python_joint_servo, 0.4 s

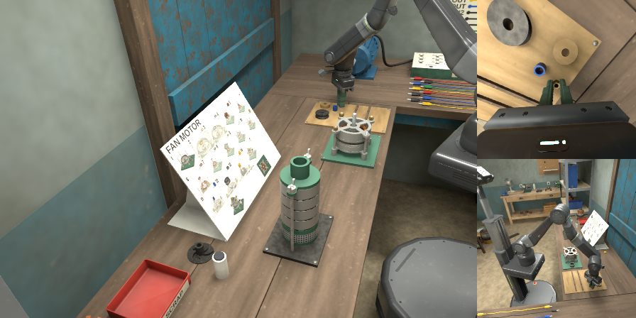R joints 2 56 77 0 47 -59, 619 -81 22, 0 0 -100, 84 -54 0, 13. Torso joints 470. Base. Camera -145 1156 726, 63 -54 -56, -69 -72 -9
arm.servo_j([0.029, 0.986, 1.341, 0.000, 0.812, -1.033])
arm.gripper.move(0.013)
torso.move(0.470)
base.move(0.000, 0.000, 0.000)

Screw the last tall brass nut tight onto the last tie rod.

arm.servo_j([0.026, 0.978, 1.341, 0.000, 0.820, -1.030])
arm.gripper.move(0.000)
